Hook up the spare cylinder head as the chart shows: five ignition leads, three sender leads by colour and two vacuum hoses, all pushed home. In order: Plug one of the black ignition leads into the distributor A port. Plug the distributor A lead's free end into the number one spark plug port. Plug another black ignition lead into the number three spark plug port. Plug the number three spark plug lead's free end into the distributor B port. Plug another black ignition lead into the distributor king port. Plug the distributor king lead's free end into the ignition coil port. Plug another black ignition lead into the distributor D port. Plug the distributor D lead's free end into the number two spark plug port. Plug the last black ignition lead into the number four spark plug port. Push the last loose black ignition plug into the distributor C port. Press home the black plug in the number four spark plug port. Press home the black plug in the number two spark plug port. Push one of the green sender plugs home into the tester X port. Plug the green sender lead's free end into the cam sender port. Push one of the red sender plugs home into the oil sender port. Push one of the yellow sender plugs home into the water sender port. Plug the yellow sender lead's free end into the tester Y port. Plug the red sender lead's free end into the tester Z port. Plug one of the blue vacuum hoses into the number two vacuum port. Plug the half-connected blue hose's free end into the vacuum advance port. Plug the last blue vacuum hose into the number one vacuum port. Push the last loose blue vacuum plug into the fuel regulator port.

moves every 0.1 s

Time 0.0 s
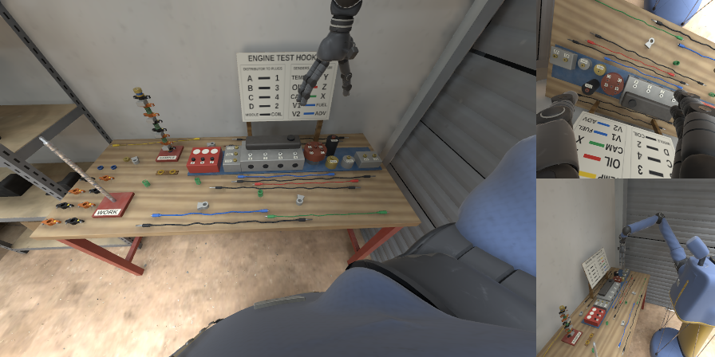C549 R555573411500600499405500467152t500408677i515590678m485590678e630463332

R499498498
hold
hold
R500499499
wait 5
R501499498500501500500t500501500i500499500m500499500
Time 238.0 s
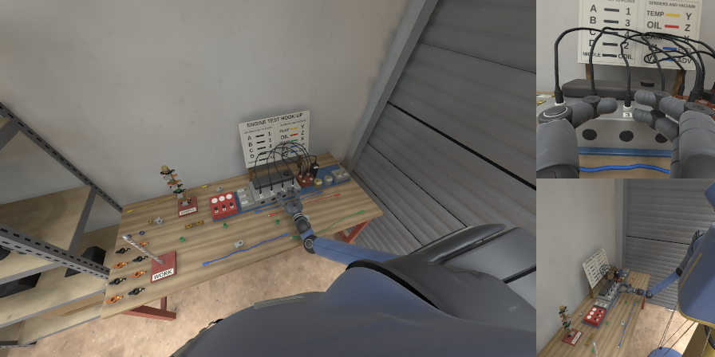C549 R529724418467500594594500533022t500477659i515522660m485522660e632667286

R454501492501500499500e470518502
R463500506501500497500
R475498517501500496500
R484499520501499497500
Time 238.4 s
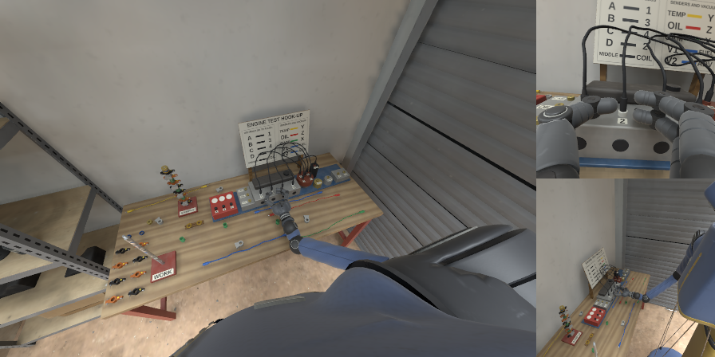C549 R511725419468500595595496532022t500477659i515522660m485522660e620673288

R491498519
R495498516
R496498510
R497498504
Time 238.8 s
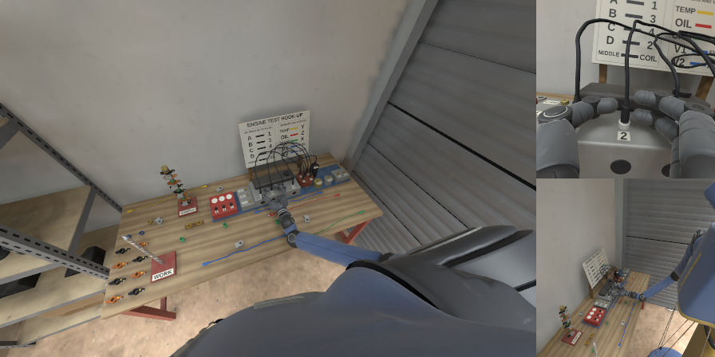C549 R508725426467499594594495533022t500477659i515522660m485522660e616674292

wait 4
R500499499
hold
R500499499
hold
hold
R500500499t500504500i500496500m500496500
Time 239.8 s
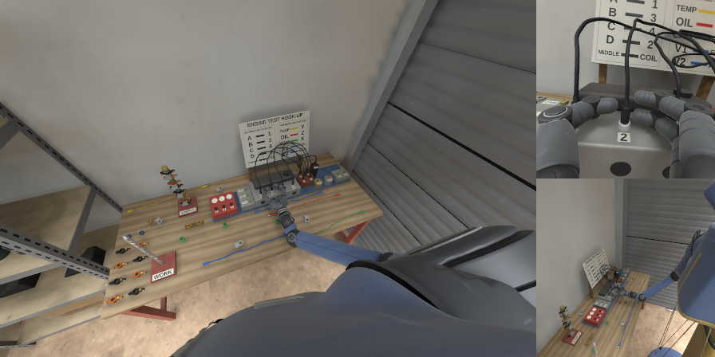C549 R508725427467500594594495533022t500477659i515522660m485522660e616674292

R501502500t500505500i500495500m500495500
Ri500495500m500495500
Rt500504500i500495500m500495500
Rt500503500i500495500m500495500
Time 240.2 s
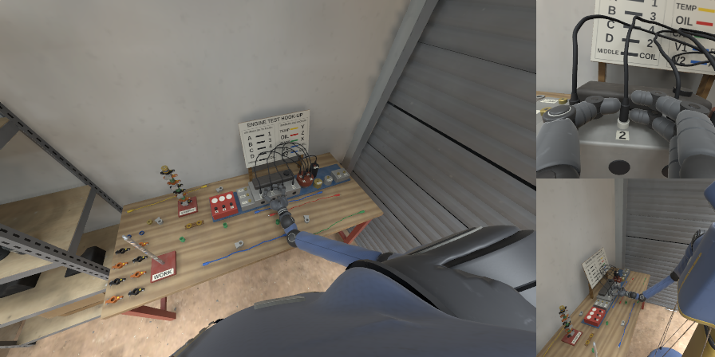C549 R508726427467500594594495533013t500481659i515517660m485517660e616674292

Rt500498500i500495500m500495500
R500499499i500495500m500500499
Ri500495500m500501500
Ri500495500
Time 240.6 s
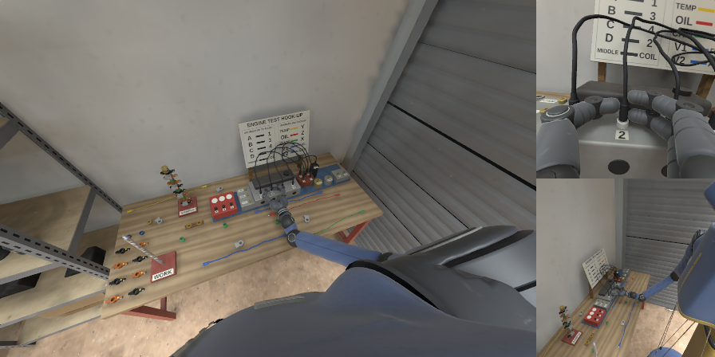C549 R508726427467500594594495533011t500480659i515511661m485515660e616674292

R499499498t500505498i500498498m500497499
Rt500510496i500494496m500492497
Rt500514493i500491494m500488495
R499501499t500513493i500490494m500489495
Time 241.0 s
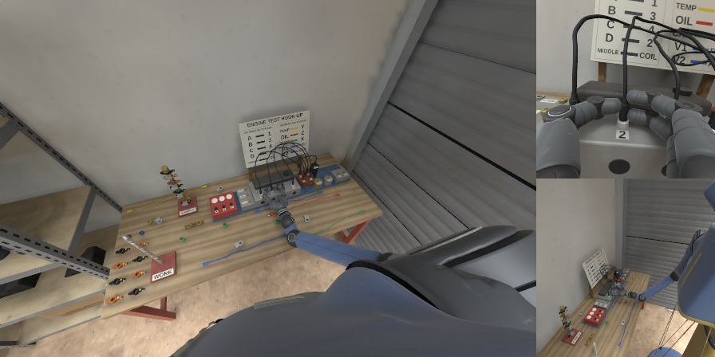C549 R508726427467500594594495533006t500483658i515511660m485513660e616674292

R499503499t500511494i500491495m500491496e498500503
R499505499t500512493i500489494m500489495e497500503
R499507499t500514492i500488493m500488494e496501501
R499507498t500515491i500486492m500487493e497502500
